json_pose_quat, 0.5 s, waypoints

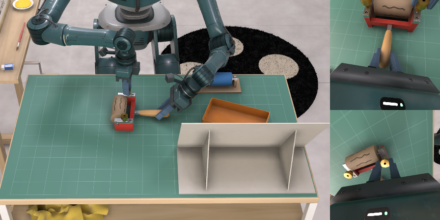R 461 -64 73, 1 0 -100, -96 29 -1, 23. L 540 43 19, 4 -70 -72, -97 13 -18, 25. Base. Camera 1904 -114 1344, -72 9 -69, 11 99 2
{"right": {"position": [0.461, -0.064, 0.073], "rotation": [0.004, -0.597, 0.803, -0.001], "gripper": 0.023}, "left": {"position": [0.540, 0.043, 0.019], "rotation": [0.220, 0.583, -0.720, 0.305], "gripper": 0.025}, "base": [0.000, 0.000, 0.000]}

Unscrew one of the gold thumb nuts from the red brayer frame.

{"right": {"position": [0.461, -0.063, 0.073], "rotation": [-0.003, -0.928, 0.373, -0.002], "gripper": 0.000}, "left": {"position": [0.540, 0.043, 0.018], "rotation": [0.220, 0.582, -0.723, 0.301], "gripper": 0.000}}
